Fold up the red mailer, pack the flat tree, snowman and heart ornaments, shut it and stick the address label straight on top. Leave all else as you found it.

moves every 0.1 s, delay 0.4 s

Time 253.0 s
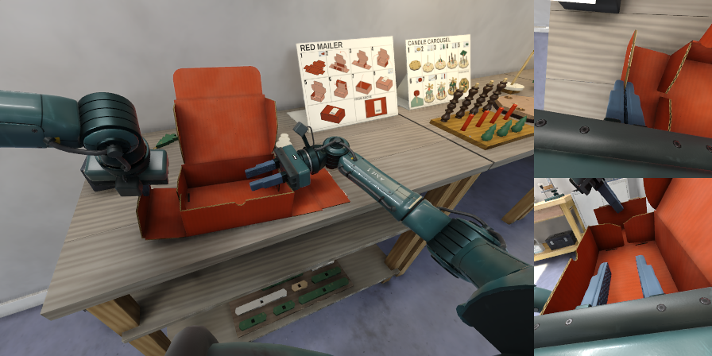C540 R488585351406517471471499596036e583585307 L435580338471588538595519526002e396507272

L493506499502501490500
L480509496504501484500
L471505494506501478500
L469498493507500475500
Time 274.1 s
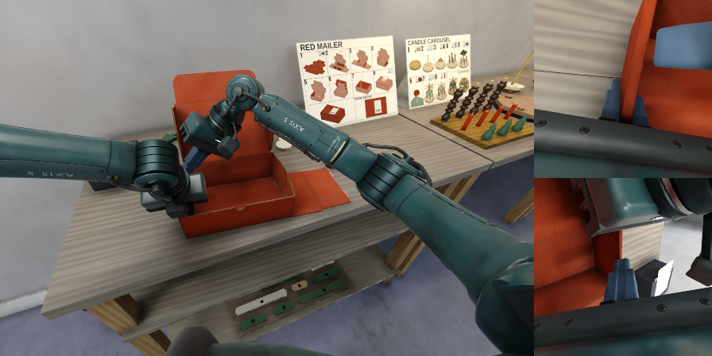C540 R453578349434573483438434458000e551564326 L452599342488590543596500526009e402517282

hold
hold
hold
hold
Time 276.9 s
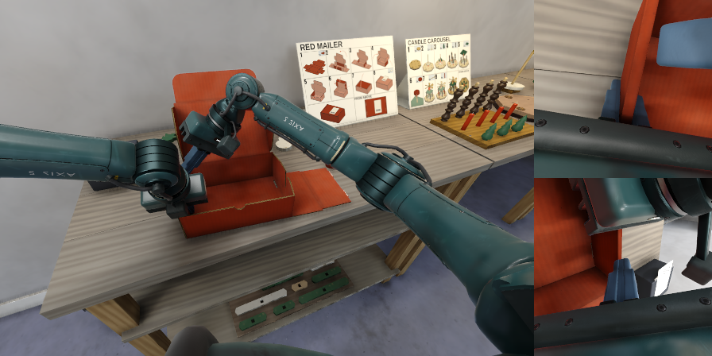C540 R453578349434573483438434458000e551563326 L452599341489590541596500527010e402517282

R494515500
R494515500
hold
R499504501
R499502502 L499502501500500500500
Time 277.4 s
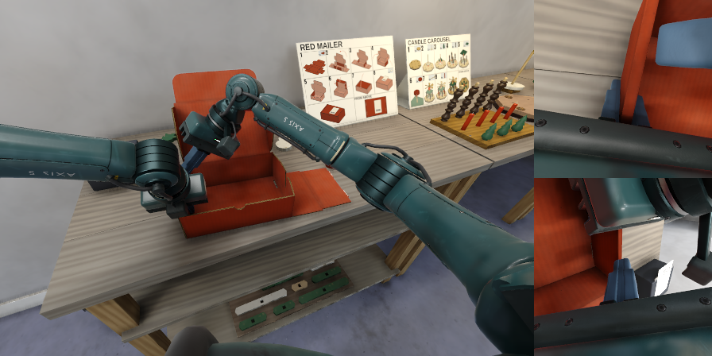C540 R453578350434573483438434458000e551564325 L452599341489590541596500527009e402517282

hold
hold
L500501501
hold
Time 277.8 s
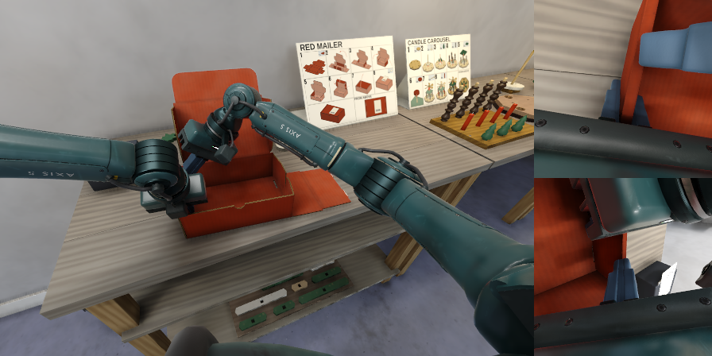C540 R451582349434573483438434458000e550565325 L452599342489590541596500527009e401517282

hold
R500503500 L500503502
R500505500 L500506502
R499507500 L499509503
R499509499 L499512503
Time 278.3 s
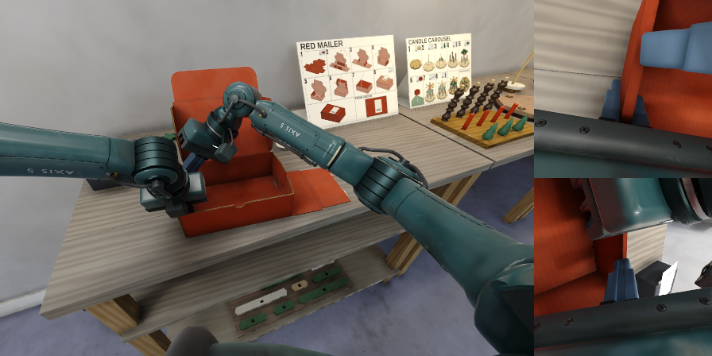C540 R451582349434573483438434458000e550565325 L452599341489591540596500527009e402517281

R499510499
L499513503
hold
hold
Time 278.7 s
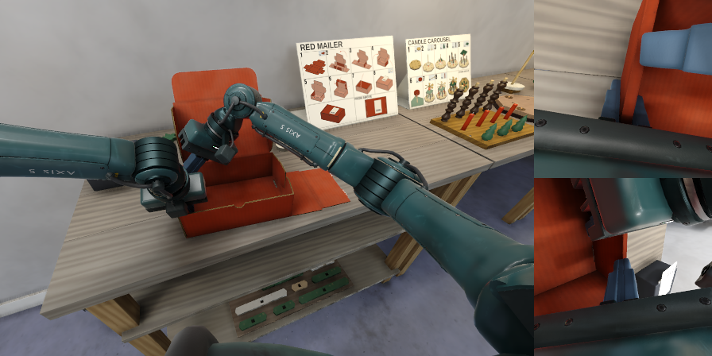C540 R451582350433573483438434458000e550565325 L452600342489591540596499527009e401518282

hold
hold
hold
hold
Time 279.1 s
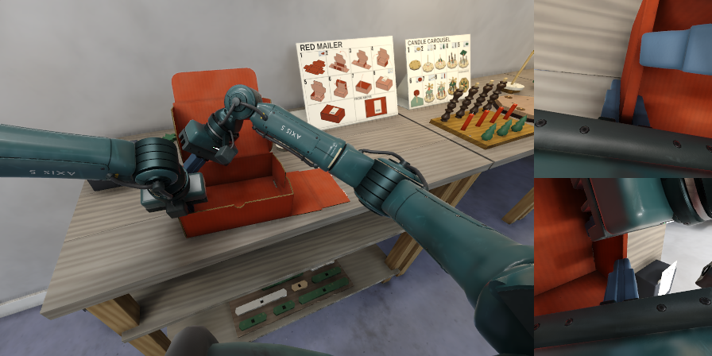C540 R451582350433572484438433458000e550566325 L452600342489591540596500527010e401518282

hold
hold
R509495500 L499512503
R520482500500500498540 L499511503
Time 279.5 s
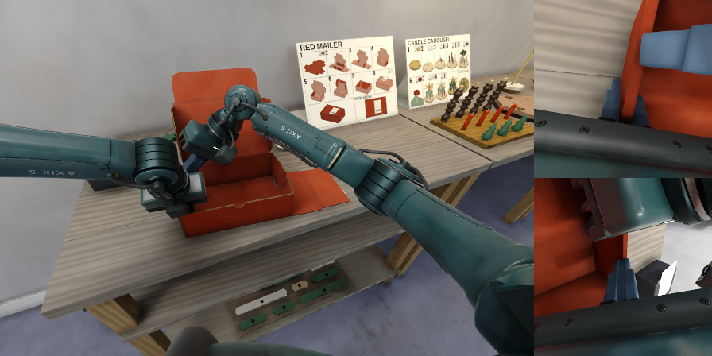C540 R451582350433572484438433458000e550566325 L452600342489591540596499527010e401518282

R533472500504505495540
R545476498506511490540
R553481498508515486540
R557487499510516485540
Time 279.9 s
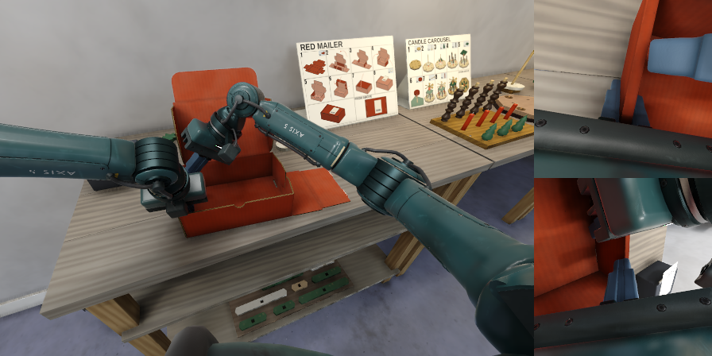C540 R454580349434573483438434458000e552565325 L452599342489591540596499527010e402518282

R560494503510513487540
R563499508509509489535
R564502513509507489500
R564505515509506489500
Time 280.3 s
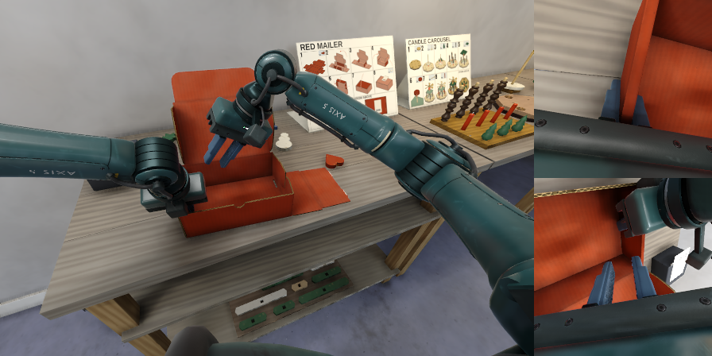C540 R474570348445584503421450464030e567558326 L452599342489591540596500527009e402518282

R563507515509506490500
R562510516509506490500
R555520519507505491500
R547531521505503493500
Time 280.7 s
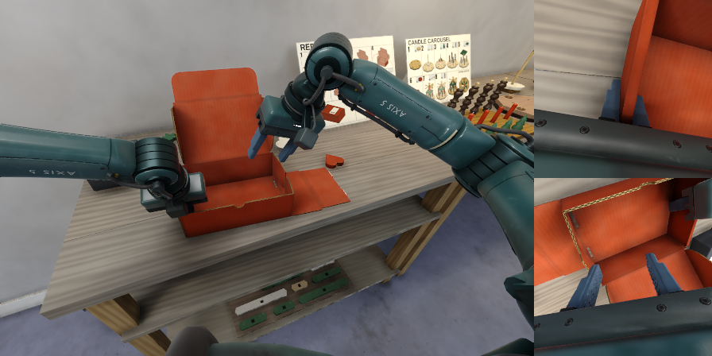C540 R502569351461589523410469470066e586552321 L452600342489591540596500527009e402518282

R539540522504501495500
R530545520503501496500
R518545513
R507540506501500499500
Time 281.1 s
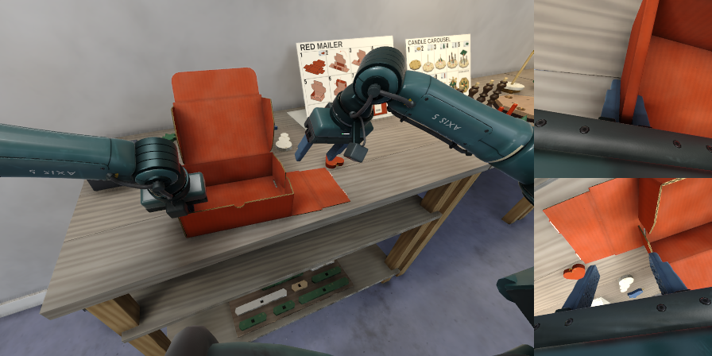C540 R528576359476590536405485474069e603551309 L452600342489591540596500527009e402518282

R501530502
R500519501
R499509501
hold
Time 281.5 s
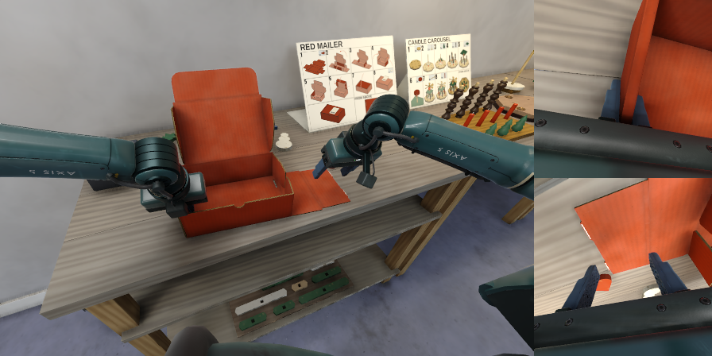C540 R539592365480589540404490475069e611554301 L452600342489591540596500527009e402518282

hold
R492504500
R486503499
R485502499499500499500
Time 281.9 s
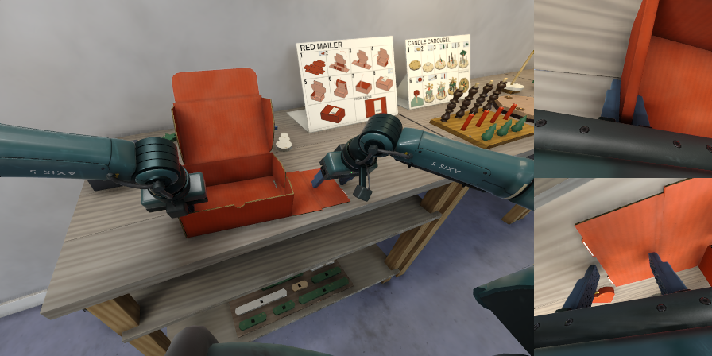C540 R539600365481589541404491474069e611556300 L452600342489591540596499527009e402518282

R490500500501500495490
R492495499501499494500
R494490499501499496476
R493483498499498505500
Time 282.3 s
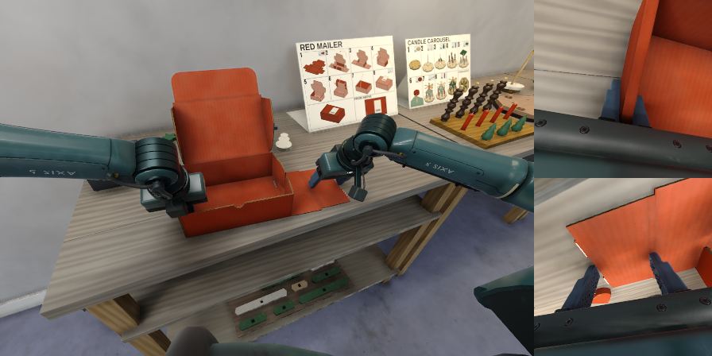C540 R537600365483589541403493476070e610557301 L452600342489591540596500527010e401518282

R490479497496498515477
R486479496494498520500 L502511502
R482482495494498519484
R477488492497498508500
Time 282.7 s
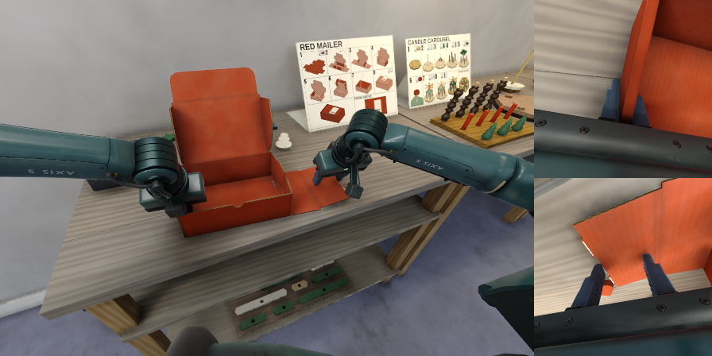C540 R539597366492589544403503477049e607557304 L451600342489591540596500527010e401518282

R473495489500498496500
R470503489501499490500
R468511489500499488500
R470517489500499486500
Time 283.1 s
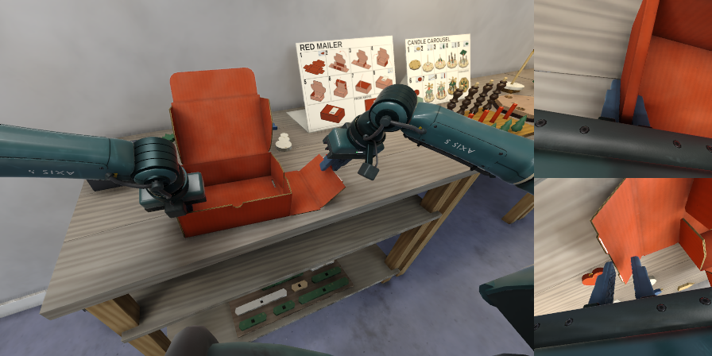C540 R536586365473588540405481477023e611553301 L451600342489591540596500527010e401518282

R474522491500499483500
R480525492499500483500
R485525494499501484500
R494522496499501489500
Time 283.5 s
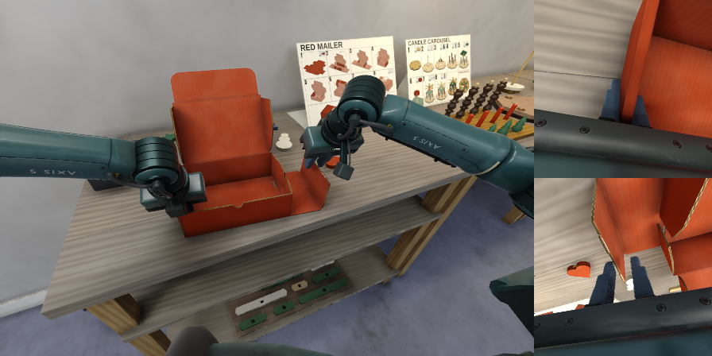C539 R525582362487588545403499475022e602554310 L452600342489591540596500527010e402518282

R503516499498501494492
R519510503498501493500
R531506507498502492480
R529504507497502498500
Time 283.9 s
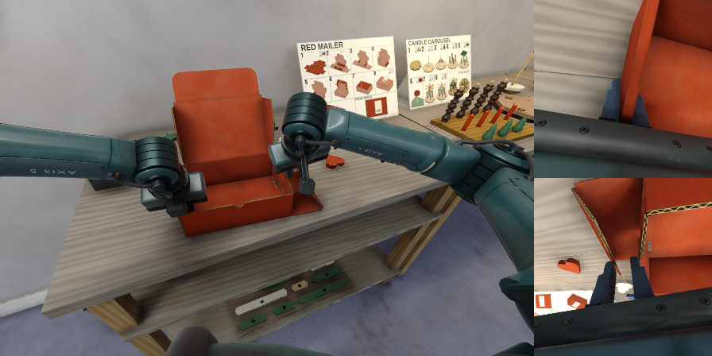C540 R516586359507586550406521475021e586555320 L452600342490591540596499526010e402518282

R519506504495501504500
R509501502495501505500
R501493500495501504500
R491482497497500503500
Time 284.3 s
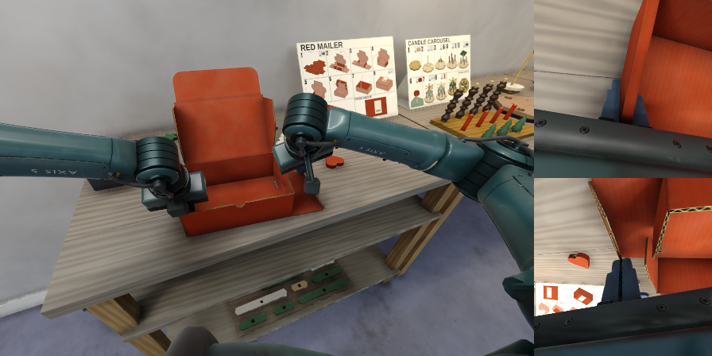C539 R521584360512585552407527476000e586554321 L453600342490591540596499526009e402518282

R483475496499500502500e488487509
R480479496e486482510
R482485496e486481509
R488492498e493485505
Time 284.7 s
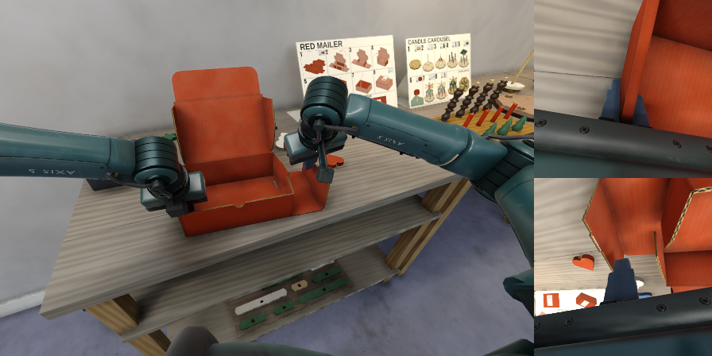C540 R523581360505588547405519475000e591552318 L452599342490591540597499526009e401518282

R496498501499500502522e502493500
R509505504498500508500e520502490
R522509507496500515500
R529505508494500521500
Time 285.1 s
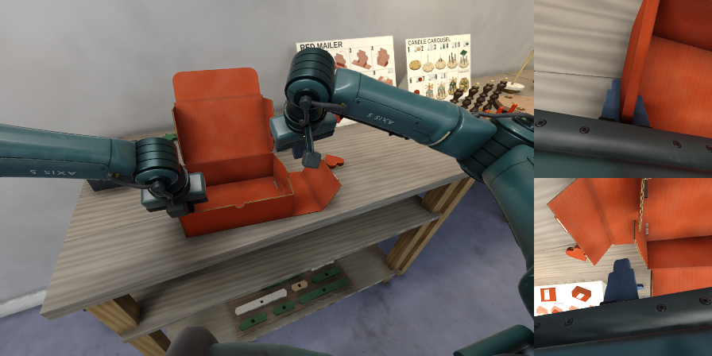C540 R516572358504588547405518475000e585546322 L452600342490591540597499526009e402518282

R531499509493500524500
R530492509494499524500
R527488508495500522500
R515492505497500513500
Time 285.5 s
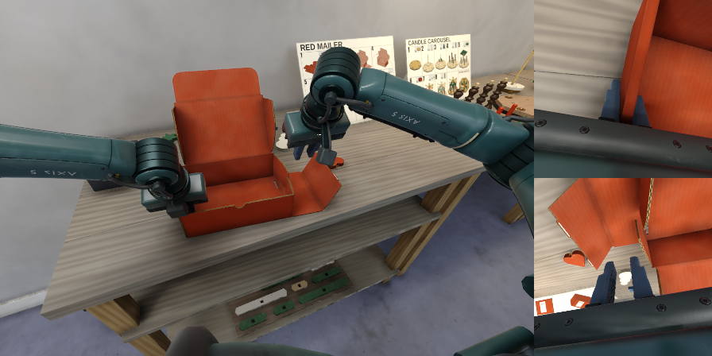C540 R520574359494590544403506475021e593546318 L452600342490591540597499526009e402518282

R505498503
hold
hold
hold
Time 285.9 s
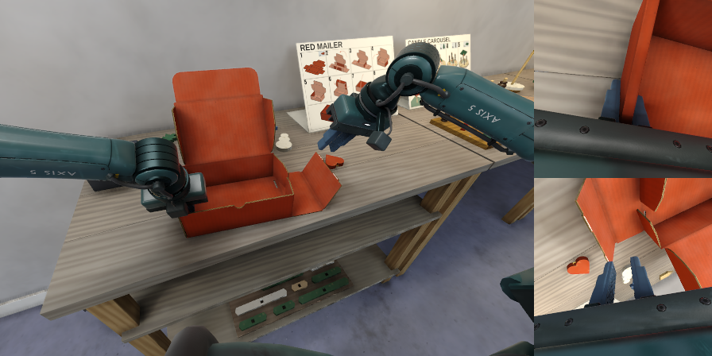C540 R534570363460585535409467477022e611547302 L452600342490591540597499526009e401518282

hold
hold
R499501502
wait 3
R506518502499501502512
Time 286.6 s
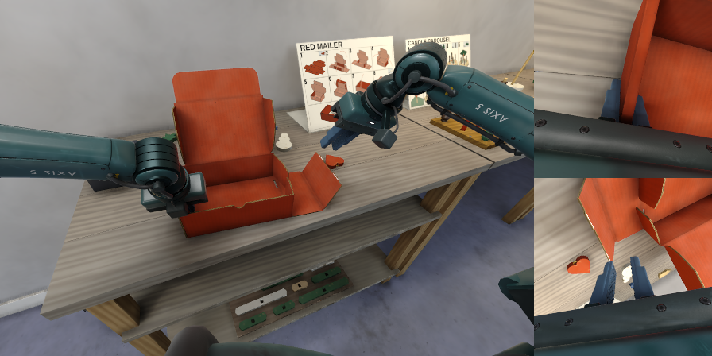C540 R534570363459584535409466476022e613547300 L452600342490591540597499526009e402518282

R511535503499501502506
R504540501500500499500
R491537499501500495487
R483526497503500488500
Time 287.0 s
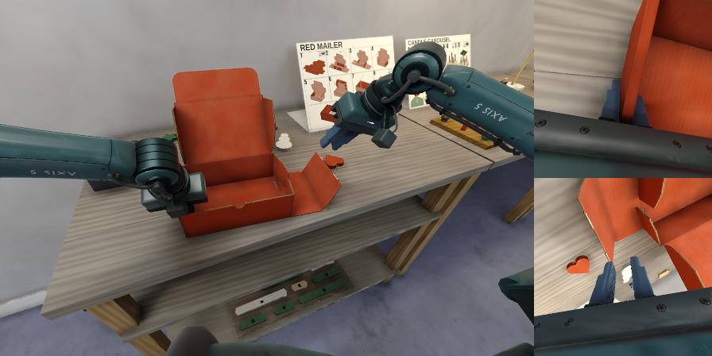C540 R534570363459584535409465476022e613547300 L452600342490591540597499526009e402518282

R480512496505500480494
R479506496507500472500
R482505497508501468486
R490502499505501479500
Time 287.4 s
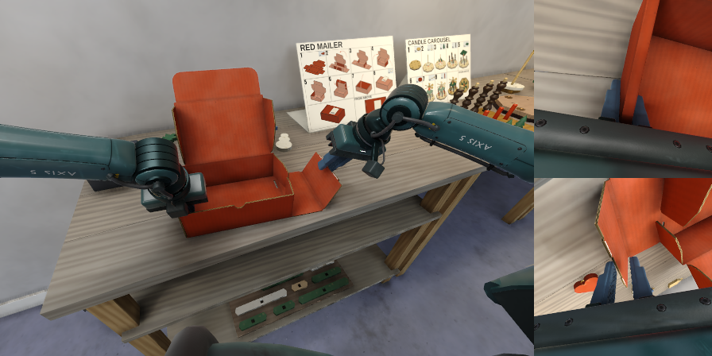C540 R534587363463586536408470477020e614550298 L452600342490591540597499526009e402518282

R497501500502501492500
hold
R497499500
R495494500500500499500
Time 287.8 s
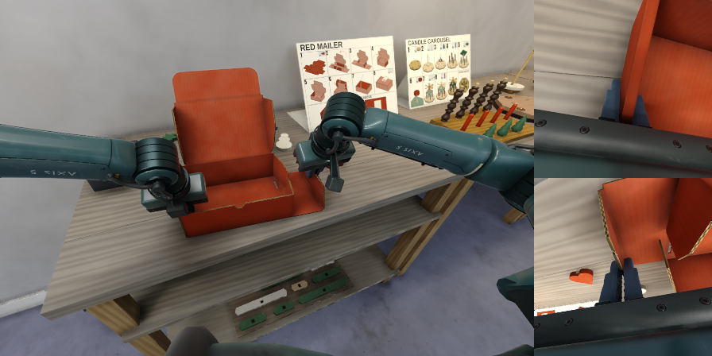C540 R526589361499589545404511476004e599553312 L452600342490591540597499526009e402518282

R492487499500500497500
R490483498500500499500
R488480497
R484479496
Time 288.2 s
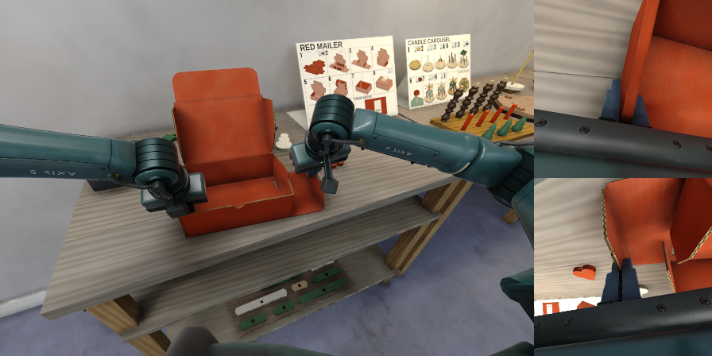C540 R526588361504588547404516476002e596553315 L452600342490591540597500526009e401518282

R480479496498500505500
R477483495e487489508
R474486493e486486508
R482492496e493489504
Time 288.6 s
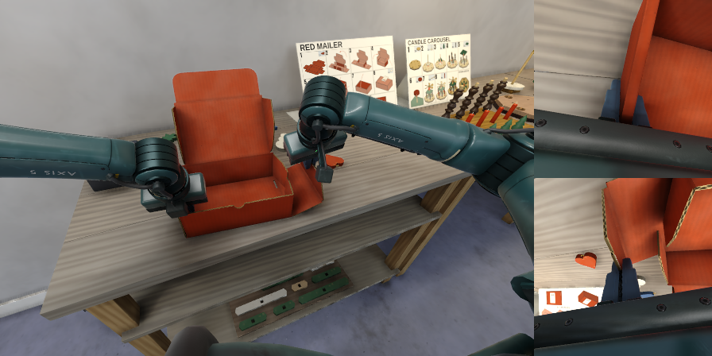C540 R523580360508587548405522476002e591550318 L452600342490591540597500526009e401518282

R493501499498500505520e503496499
R507508503497500511500e522503489
R520510506496500517500
R528504508494500522500
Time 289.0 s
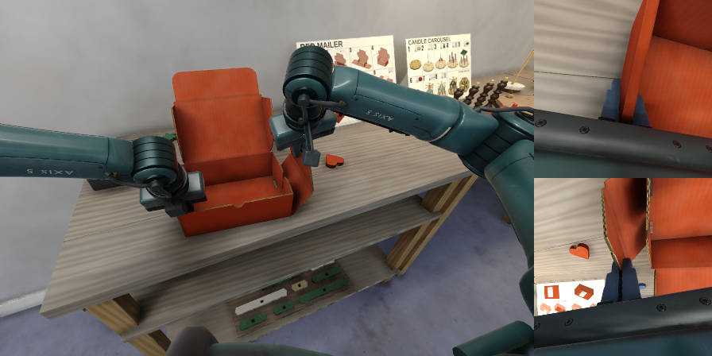C540 R516571359507588547405520477002e585544322 L452599342490591540597499526010e401518282

R531498508493500525500
R530491509494500525500
R526488508495500521500
R515492505497500513500
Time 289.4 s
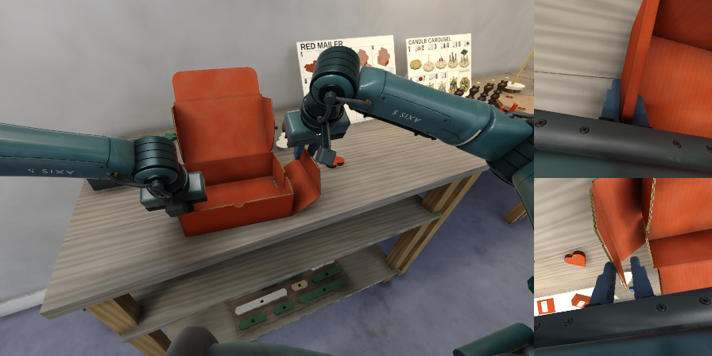C540 R521574359491590543403502476022e593544318 L452599342490591540597500526010e401518282

R505498503
hold
hold
R504522502499499505500
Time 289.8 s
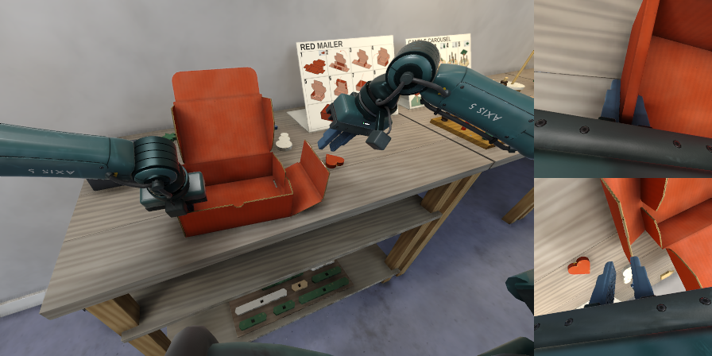C540 R533569363461585536408467478022e611546302 L452599342490591540597500526010e401518282

R505539503497499511500
R494526500496499513500
R478504496497500513514
R473501494497500513500
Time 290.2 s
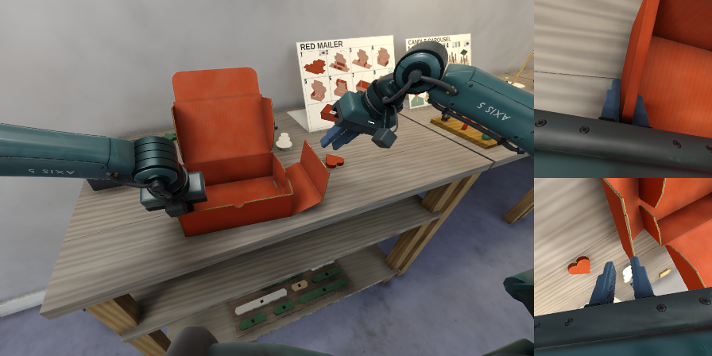C540 R534570363458584535409464477022e613545300 L452599342490591540597500526010e402518282

R477507495496500513522
R482514496496500512500
R486518497497500511519
R490520498498499510500
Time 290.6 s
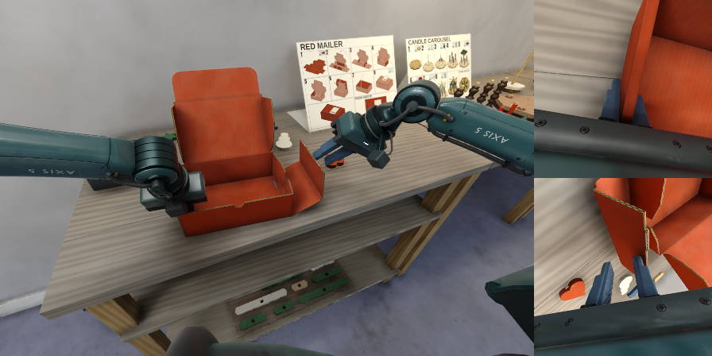C540 R529578362442575531418446479033e616548295 L452599342490591540597500526010e402518282

R492519499498499508515
R492513499499500503500
R490506499500500497489
R489498498501500494500
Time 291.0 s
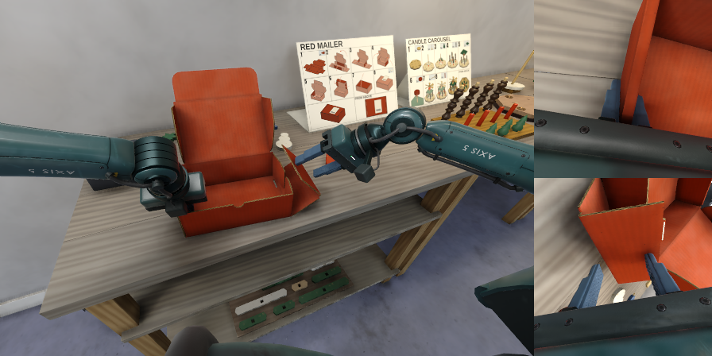C540 R522584360429565528430431482063e616551295 L452599342490591540597500526010e402518282

R489493498502500491482
R488493498503500488500
R486493497503500486500e484495520
R484493497503500484500
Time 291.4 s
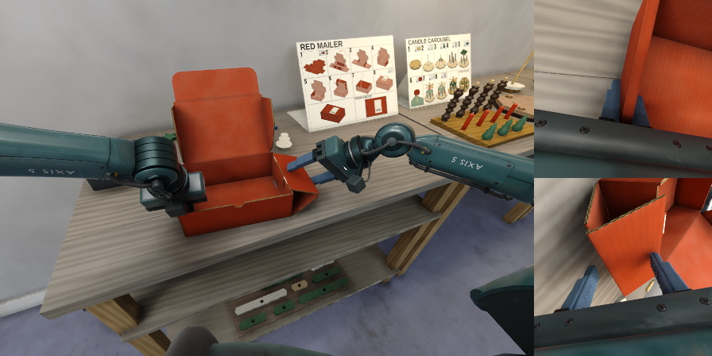C540 R518588359428564527431430482067e615554295 L452599342489591540597500526010e401518282

R483495497504500482500
R482499497505500479500
R482501497505500479500
R488501498503500487500
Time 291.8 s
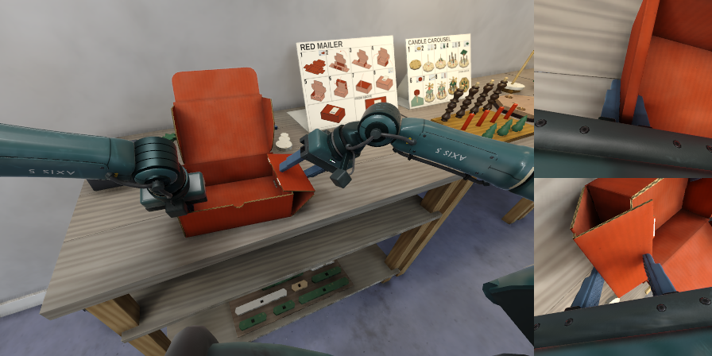C540 R512585357441575530419445479054e610553302 L452600342489591540597500526010e401518282

hold
hold
R500501501500500500500
hold
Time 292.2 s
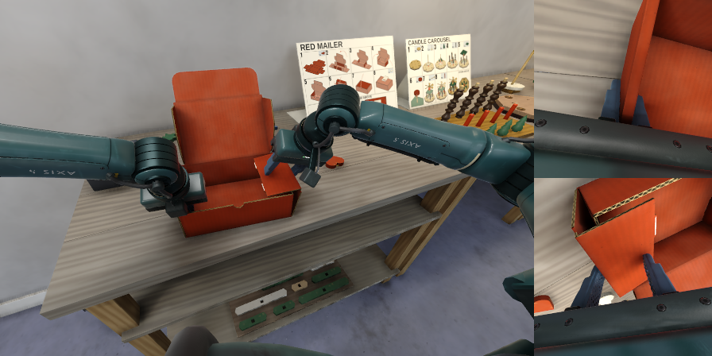C540 R505584355465586536407472476054e597551314 L452600342490591540597500526010e402518282

R499502501500500499500
R497508500501500493500
R495513500503500488496
R496514500503500487500
R499513501503500488490
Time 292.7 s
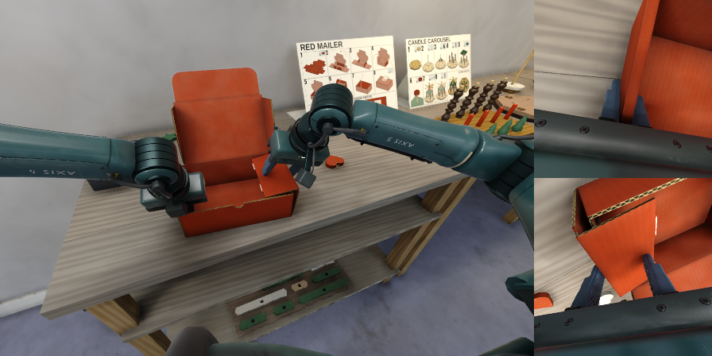C540 R505584355467587537406474476054e595551316 L452600342490591540597500526010e402518282

R501516502502500490500
R502519502501500493494
R502518502500500496496
R502517501499500499495
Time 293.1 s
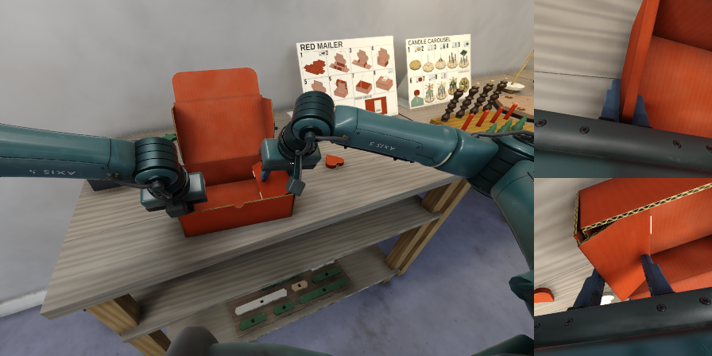C540 R504588355479589540404489476050e588551320 L452600342490591540597500526010e402518282

R506514502
R510510503500500500474
R509507503
R505503503
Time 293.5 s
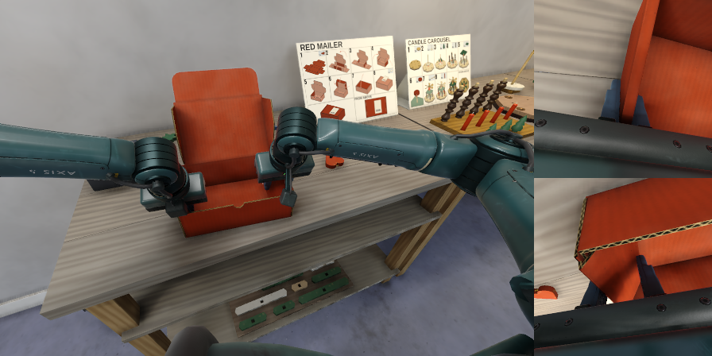C540 R505594355489590543403500475039e584552321 L452600342490591540597500526010e402518282

R502500502
R501499502
hold
R500499501499500500495
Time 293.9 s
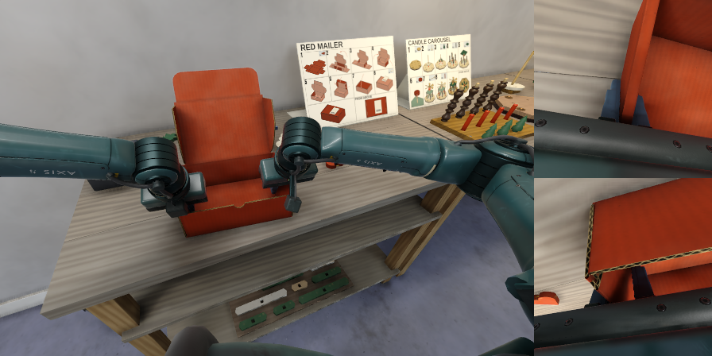C540 R507597356489589543403500475018e587553320 L452600342490591540597499526010e402518282

R500500501
hold
hold
hold
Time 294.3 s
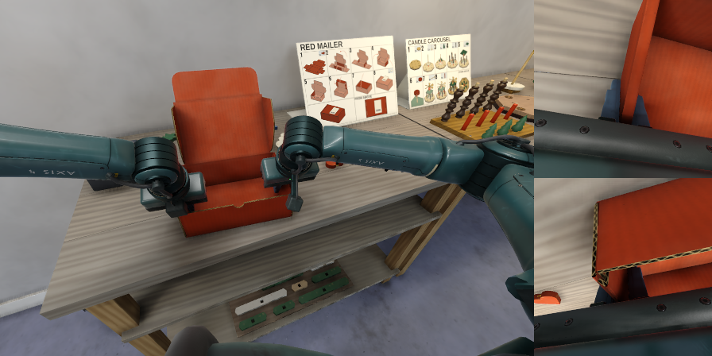C540 R508597356489590543403500475013e587553320 L452600342490591540597499526010e402518282

hold
hold
R499500501500500500496
R499500501500500500509
